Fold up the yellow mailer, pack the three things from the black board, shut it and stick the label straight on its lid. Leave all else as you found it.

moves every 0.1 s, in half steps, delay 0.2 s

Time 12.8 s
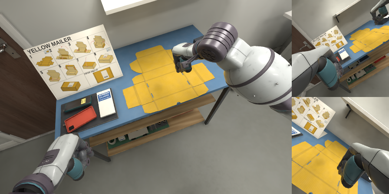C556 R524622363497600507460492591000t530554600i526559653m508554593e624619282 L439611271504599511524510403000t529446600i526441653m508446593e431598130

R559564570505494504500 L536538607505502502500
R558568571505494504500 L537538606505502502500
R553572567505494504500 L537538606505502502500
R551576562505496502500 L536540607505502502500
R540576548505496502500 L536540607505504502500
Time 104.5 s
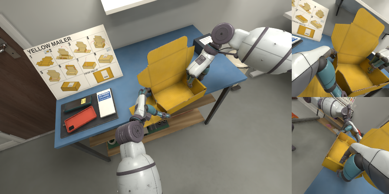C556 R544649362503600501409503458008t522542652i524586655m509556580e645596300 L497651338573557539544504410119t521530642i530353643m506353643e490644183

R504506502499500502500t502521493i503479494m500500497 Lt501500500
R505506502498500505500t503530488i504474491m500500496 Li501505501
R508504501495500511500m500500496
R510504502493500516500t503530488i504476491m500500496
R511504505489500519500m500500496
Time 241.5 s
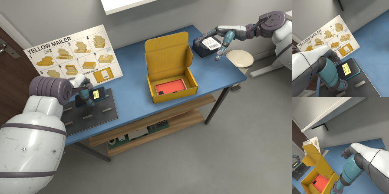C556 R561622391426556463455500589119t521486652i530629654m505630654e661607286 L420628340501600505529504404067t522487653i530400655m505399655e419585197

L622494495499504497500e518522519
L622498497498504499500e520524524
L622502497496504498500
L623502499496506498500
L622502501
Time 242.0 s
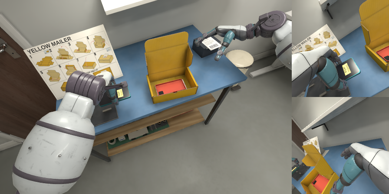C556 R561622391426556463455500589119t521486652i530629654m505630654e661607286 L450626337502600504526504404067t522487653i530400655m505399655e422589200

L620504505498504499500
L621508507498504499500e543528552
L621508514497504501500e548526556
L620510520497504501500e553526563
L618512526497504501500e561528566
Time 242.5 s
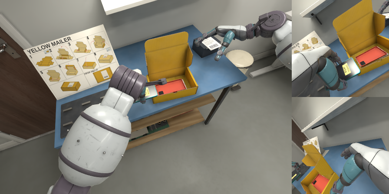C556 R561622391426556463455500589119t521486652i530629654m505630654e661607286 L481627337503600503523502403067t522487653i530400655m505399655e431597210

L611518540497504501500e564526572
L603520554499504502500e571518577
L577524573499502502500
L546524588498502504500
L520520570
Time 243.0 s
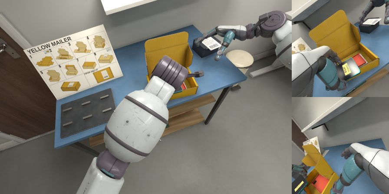C556 R561622391426556463455500589119t521486652i530629654m505630654e661607286 L509631345502600501520500402067t522487653i530400655m505399655e447603227

L506508536
hold
L496496498
hold
L500500500502500501500
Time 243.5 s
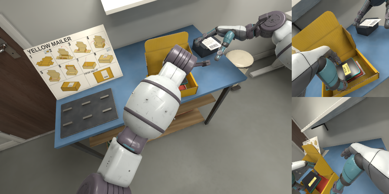C556 R561622391426556463455500589119t521486652i530629654m505630654e661607286 L516635359500600499519499402067t522487653i530400655m505400655e456603238

hold
hold
hold
hold
hold
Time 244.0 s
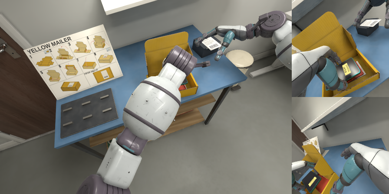C556 R561622391426556463455500589119t521486652i530629654m505630654e661607286 L515635358500600500519500402067t522487653i530400655m505400655e456603238

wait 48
Lt500480498i499513498m501507499
hold
hold
hold
hold
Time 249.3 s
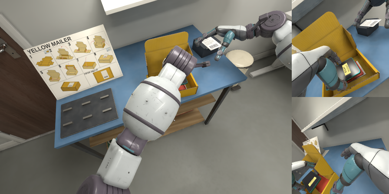C556 R561622391426556463455500589119t521486652i530629654m505630654e661607286 L515635358500600500519500402067t521487653i529400655m506399655e456603238

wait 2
L494514508504500500500
L488534517506502501500
L485564515
L486578511504502502500e505518485
L492568503
L497544501
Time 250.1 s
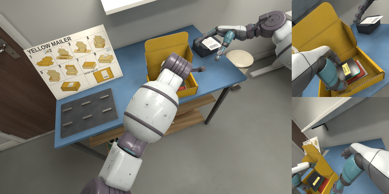C556 R561622391426556463455500589119t521486652i530629654m505630654e661607286 L513643361500600503518503402067t521487653i529400655m506399655e457605236

L501518498
hold
hold
hold
hold
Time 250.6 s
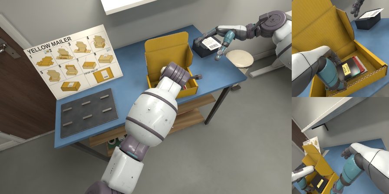C556 R561622391426556463455500589119t521486652i530629654m505630654e661607286 L513651361499600504517504402067t521487653i529400655m506399655e458608234

Lt502480498
L500502500
L500500500
hold
hold
L500500500
L500500500500500500500
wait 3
Lt502484499i500511499m500506499
Lt501494500i500504500m500502500
Lt500501500i500499500m500499500
hold
Li500499500m500499500
Lt500501500m500499500
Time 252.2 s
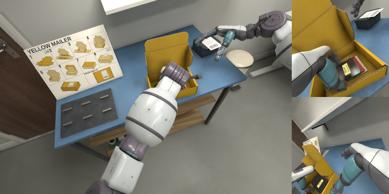C556 R561622391426556463455500589119t521486652i530629654m505630654e661607286 L513651362499600503517503402069t521488653i530399655m506398655e458608234

Li500499500m500498500
Lt500501500i500499500m500499500
Lt500501500
hold
L500498500t500501500
L500482500
L500462500
L501434498t500501500
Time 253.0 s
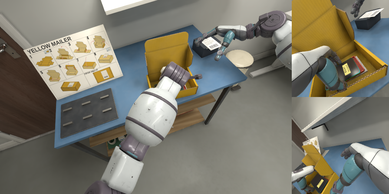C556 R561622391426556463455500589119t521486652i530629654m505630654e661607286 L513651362499600504517504402072t521490653i530397655m506396655e458608234

L501418492t500499500
L507418475i500499500e479478504
L510434458e475484493
L507464464t500499500
L502486481
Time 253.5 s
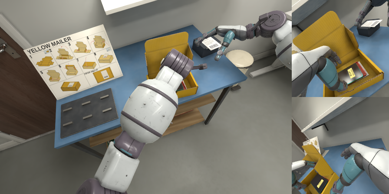C556 R561622391426556463455500589119t521486652i530629654m505630654e661607286 L514634358499600504517504402072t521489653i530397655m506396655e455604236

hold
hold
hold
hold
hold
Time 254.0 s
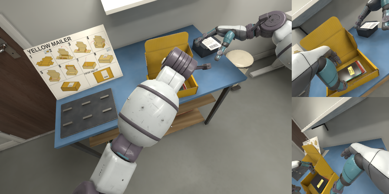C556 R561622391426556463455500589119t521486652i530629654m505630654e661607286 L514631355499600504517504402072t521489653i530396655m506396655e452603234

hold
hold
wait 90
R499534493502488495500 L506470496506500501500t501499500i500501500m500502500
R499568487507478490500 L511442490512500503500t501495500i500505500m500505500
R497588481507472488500 L513424486514500502500t500492500i500508500m500508500
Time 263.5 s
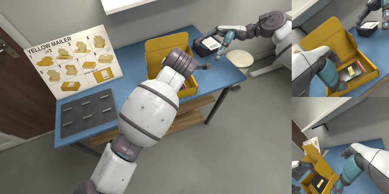C556 R561622391426556463455500589119t521486652i530629654m505630654e661607286 L514631355499600504517504402072t521489653i530396655m506396655e452603234

R493582482507472488500 L510428487514500502500t500490500i500510500m500510500
R469568480506482492500 L507418494520500504500t500489500i500510500m500511500e484482502
R446552478 L502408501525500507500t500490500i500511500m500511500e483478504
R430544476501498498500 L498402505528500506500t500490500i500506500m500506500e483480504
R432536476 L499404508529500504500t500491500i500506500m500506500e489484504
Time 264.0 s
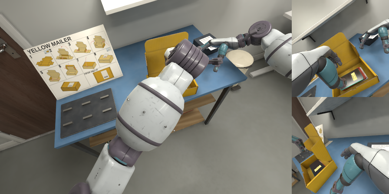C556 R559640387439564453439499579119t521486652i530629653m505630654e653608288 L516613353497599517517517403049t521478653i530408655m506408655e450601234

R448530475 L496416524524500504500t500497500i500504500e494482513
R467518475 L493426541520500504500i500502500m500501500e501478522
R479512473 L491434551518500504500t500494499i500505499m500503499e505476528
R482510477 L494438554516500503500t500499500i500501500m500501500
R487506485 L488458562t500499500
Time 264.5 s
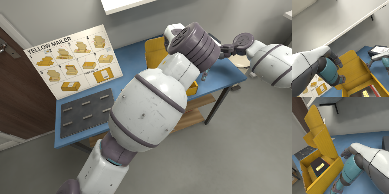C556 R545648380440564452438500578119t521486652i530629653m505630654e647612286 L515591358493592538516538409030t522468654i530417655m506417655e448596237

R494504493 L485480574m500499500
L482496580502500501500e520480535
L486498577e519480532
L490498548
L496500518
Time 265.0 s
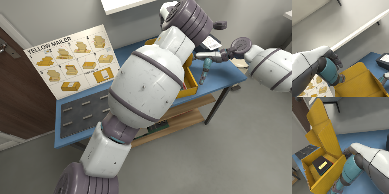C556 R542650377440564453438500578119t521486652i530629653m505630654e647614284 L512582375492590544516545412027t522466653i530418655m506418655e452590246

hold
hold
hold
hold
hold
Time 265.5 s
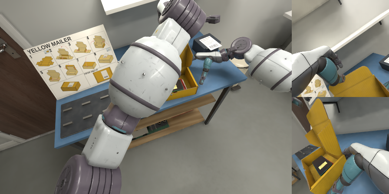C556 R542650377440564453438500578119t521486652i530629653m505630654e647614284 L511581381492589545516545412027t522466653i530418655m506418655e453588248

R500498500
hold
hold
hold
hold
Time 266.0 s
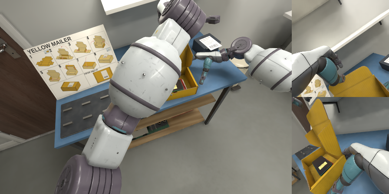C556 R542650377440564453438500578119t521486652i530629653m505630654e647614284 L511581381492589545516546412027t522466653i530418655m506418655e453588248

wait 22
L499502502
L499512506
L500526511
L499536508
L498538504
L500538500
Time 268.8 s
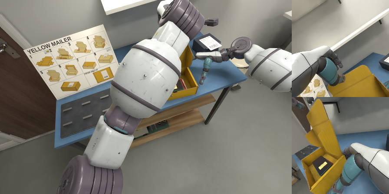C556 R542650377440564453438500578119t521486652i530629653m505630654e647614284 L511585383492589545516545412027t522466653i530418655m506418655e454589248

L501534498
L501524498
hold
hold
hold
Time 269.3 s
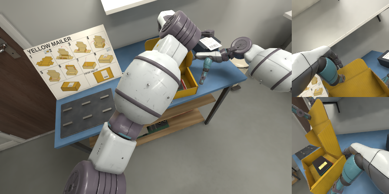C556 R542650377440564453438500578119t521486652i530629653m505630654e647614284 L511593383492589545516545412027t522466653i530418655m506418655e455594246

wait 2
Lt500498500i500502500m500502500
Lt500495500i500506500m500505500
Lt500495500m500505500
Lt500495500i500506500m500505500
Lt500496500i500506500m500505500
Lt500496500i500506500m500505500
Lt500495500i500506500m500505500
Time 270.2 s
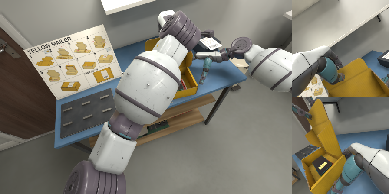C556 R542650377440564453438500578119t521486652i530629653m505630654e647614284 L511592383492589545516546412016t522461653i530425655m506423655e455594245

Lt500495500i500506500m500505500
Lt499495500i500505500m500505500
Lt499500500i500502499m500505500
Lt500494498i500506498m500501499
Lt501487495i500510496m500502497
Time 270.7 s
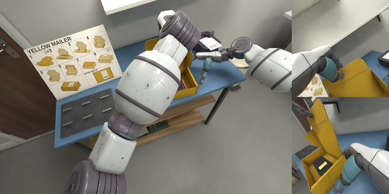C556 R542650377440564453438500578119t521486652i530629653m505630654e647614284 L511592383492589545516546412003t522455654i530432656m506431655e455594245

Lt502481493i500513495m500504497
hold
hold
hold
hold
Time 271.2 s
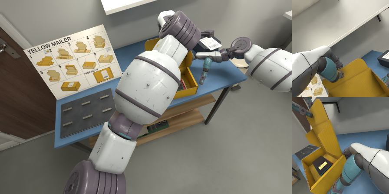C556 R542650377440564453438500578119t521486652i530629653m505630654e647614284 L511593383492589545516545412000t522453653i531434655m506433654e455594245

hold
L501500498502500501500
L503502488512500503500e489512480
L506506476524502504500
L506508467531502505500
L506510466533500506500
L507518468536500507500
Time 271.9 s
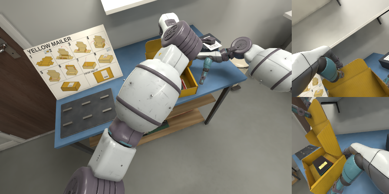C556 R542650377440564453438500578119t521486652i530629653m505630654e647614284 L511593380491584553515554417000t522453653i531434655m506433654e453596242

L507526468538500508500e507562433
L507532468538500508500
L507536470538500508500
L506544476538502508500
L507550484537502510500e543568436
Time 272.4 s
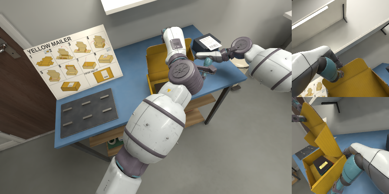C556 R542650377440564453438499578119t521486652i530629653m505630654e647614284 L512594372486563576512577438000t522452652i531433655m506431654e454610227

L505556489535500509500e550566441
L505558489536500507500e554560447
L505556493533500506500
L504548500530500507500
L504544502527500508500
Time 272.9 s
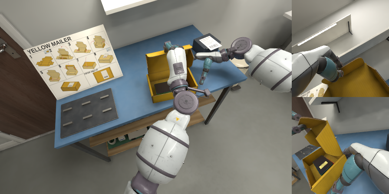C556 R542650377440564453438500578119t521486652i530629653m505630654e647614284 L513602368483535592507594465000t522450652i531432655m506431654e463626212

L501544503525500507500
L499546506528500506500
L497548512528500506500
L500540511520502504500
hold
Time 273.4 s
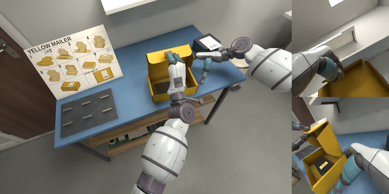C556 R542650377440564453438499578119t521486652i530630653m505630654e647614284 L513609368482509598502600491000t522452652i531432656m506431654e468629210

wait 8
Lt501483494m501505499
hold
Ri499499500
hold
Ri500498500 L501516503496500500500
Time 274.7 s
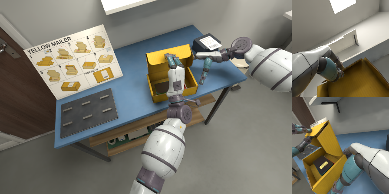C556 R542650377440564453438499578119t521486652i530630653m505630654e647614284 L513611369482501598500600499001t522452653i531431656m506431655e469627214

Ri500497501
R501502503i500494502 Lt500489497i499509497m500503499
Ri500494502 L508516501492502499500t500497499i500502499m500501499
Ri500493502 L512518499490502498500t500501500i500500499m500499500
Ri500493502 L511522500487502499500i500501500
Ri500494501 L505524502487500499500t500500499i500502499m500501499
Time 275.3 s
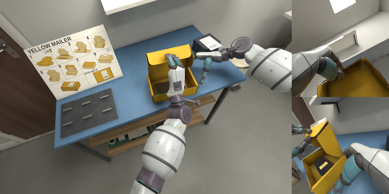C556 R542650377440564453438499579119t521486652i529626654m505630654e647614284 L514612368483503598500600497004t522453653i531429656m506428655e469628214

L501526507486500498500t500500499i500502499m500502499
Ri501494501 L500528509484500497500t500502499i500500498m500501498
L498530510482500496500t500506499i499494498m501499497
Ri501495501 L499526508484500497500t500510500i499490498m500494497
Ri501495501 L498518504486500498500t500512501i499488498m500491498
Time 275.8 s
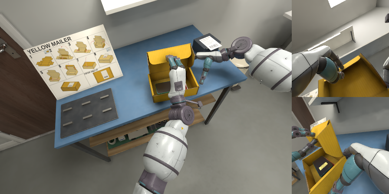C556 R542650377440564453438500579119t521486652i529621655m505630654e647614284 L515617369483513598502599487012t522457652i532426655m506423656e470629212

Ri500495501 L502506496486500498500t500511501i499491500m500490499
Ri500495501 L503484484482500496500t500509501i499493501m500490499
Ri500495501 L505460474476500494500t500505500m500493499
L504446471472500494500m500498501
L505440474470500493500m500503501
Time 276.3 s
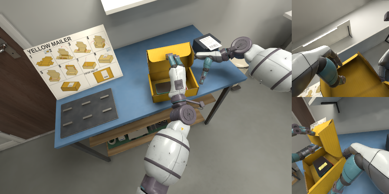C556 R542650377440564453438500579117t521486652i530618656m505630654e647614284 L515618368483527595504596474044t521473654i530410655m506408653e471631208

L505446469474500495500m500504501
Ri500498501 L506454461477500497500i500501500
L504462456479500497500
Ri500499500 L502460460480500496500
L499458482474500495500e454458534
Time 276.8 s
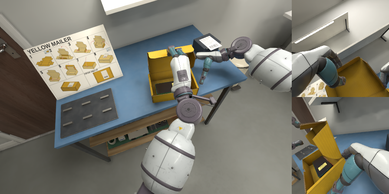C556 R542650377440564453438500578116t521486652i530615657m505630654e647614284 L516606359485548586508588453044t521474653i530410655m506409654e467631204

Ri499500500 L496456505467498494500e456446561
L496454520466498494500e464440578
Ri500507499 L496458520464500493500e474444578
Ri501512497 L496456520464500493500e481444579
Ri501512497 L497458523464500493500
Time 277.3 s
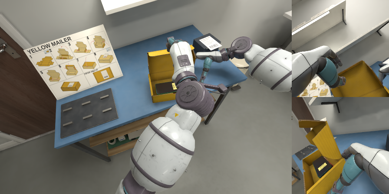C556 R542650377440564453438500578116t521486652i529615657m505630654e647614284 L516596357487568572512573433044t521474653i530410655m506410654e457621213

L500474535463504495500
Ri500504499 L505490548462508496500
Ri500501500 L506502555460510496500
L507502558461508494500
L506502555461508494500
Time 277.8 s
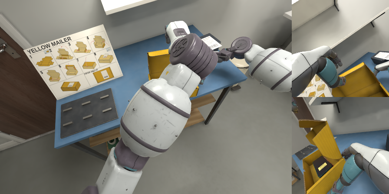C556 R542650377440564453438500578119t521486652i530630653m505630654e647614284 L516591364492588547511548413044t521474653i530410655m506410654e455607233

L509502554463510495500e524438574
L507504553463510495500
L507504549467508496500
L504502530479506497500
L502500510492502499500
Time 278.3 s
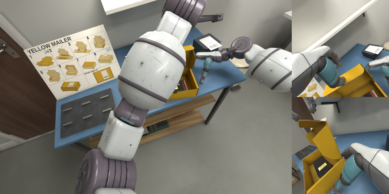C556 R542650377440564453438499578119t521486652i530630654m505630654e647614284 L519593377499599516505516401044t521474653i530410655m506410654e461592252

hold
hold
hold
hold
L501502503
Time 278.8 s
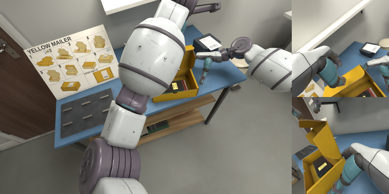C556 R542650377440564453438499578119t521486652i530630654m505630654e647614284 L520593379500600510503510401044t521474653i530410655m506410654e465588257

L499502502
hold
hold
hold
L504512502489504500500
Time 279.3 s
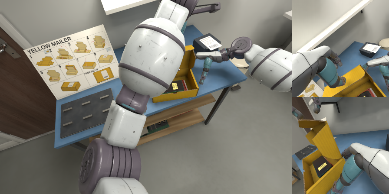C556 R542650377440564453438500578119t521486652i530630654m505630654e647614284 L520593379500600510503510401044t521474653i530410655m506410654e465588257

L507524503478508499500
L512528503474512499500
L512530503474512499500
L508534497473508501500
L502542495473502501500
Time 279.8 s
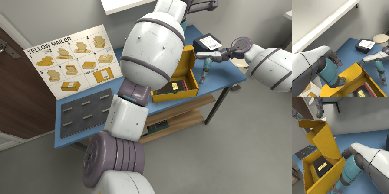C556 R542650377440564453438500578119t521486652i530630654m505630654e647614284 L521598379500600496497496400044t521474653i530410655m506410654e467585261

L501548494476500500500
L500552491480500500500
L503550477496500500500
L504542462515500500500
L502536451529500499500e447568426
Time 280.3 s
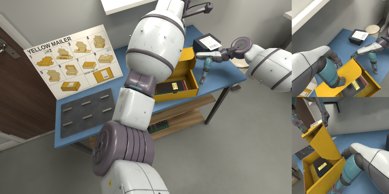C556 R542650377440564453438500578119t521486652i530630654m505630654e647614284 L522608376499597476495476403044t521475653i530410655m506410654e473583265

L503534449533500499500e446568419
L504532456531500498500
L504530462529500498500t500498500
L504530467529500498500
L504530467529500498500
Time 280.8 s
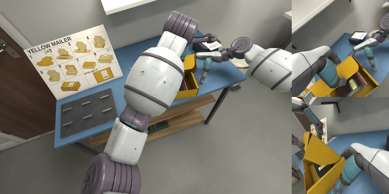C556 R542650377440564453438500578119t521486652i530630654m505630654e647614284 L523616366500600499495499400045t521475653i530410655m506410654e463597250

L503530464529502498500i500501500
L502526466529502499500
L503520477520500500500t501498500
Li500503499
Li500504499
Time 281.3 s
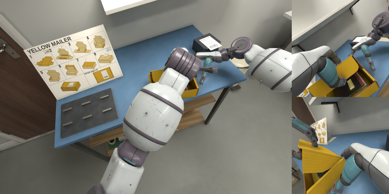C556 R542650377440564453438500578119t521486652i530630654m505630654e647614284 L523622359501597523495523403045t521475653i530408655m506410654e457609232

Lm500501500
Li500502500m499500500
Lt501494499i500503500m500501500
L501506494504502500500t501493499
L501514487513502499500i500504499m500502500
L503524479518500499500i500505499
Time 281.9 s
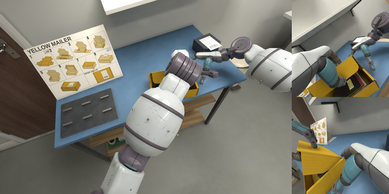C556 R542650377440564453438500578119t521486652i530630654m505630654e647614284 L523623359501597525496525403045t521475653i530408655m505410654e457611230

L502528475520500500500
L502526477520500500500
L502526481520500500500
L502524486518500499500t500496499e501524452
L502526486518500499500t500497500i500504500
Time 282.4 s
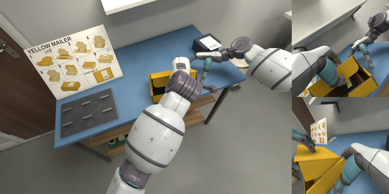C556 R542650377440564453438500578119t521486652i530630654m505630654e647614284 L523627355502593538495538408043t522472653i530408654m505410655e457617219

L502526486516500498500i500503500
L503534484512500499500t500498500
L501528487509502500500i500502500m500501500
L501518494t500498500
L500506500500500500500t499499500i500501500
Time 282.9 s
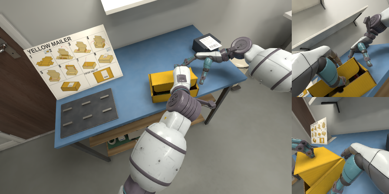C556 R542650377440564453438500578119t521486652i530630654m505630654e647614284 L524633352502586550496550414044t521474653i530408655m505409655e458624208

hold
L500506500m501501500
L499506497
L498502486494500499500
L496498474487500501500t500501500i500501500
